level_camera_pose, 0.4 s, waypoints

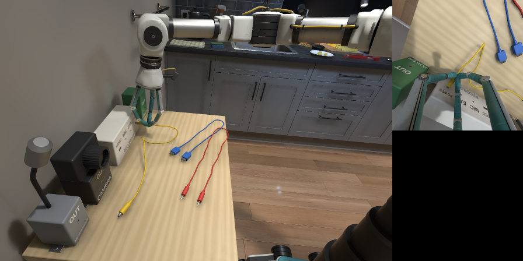R -141 394 585, -11 99 1, -2 1 -100, 0, tips 0 -10 198, 2 2 199, -5 3 197. Camera 445, 4 58 82, 100 -6 0
R465598396489599501498501400000t500500500i500500500m500500500

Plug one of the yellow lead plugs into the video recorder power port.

R463598396488599501498501400046t500529487i464478477m530482483
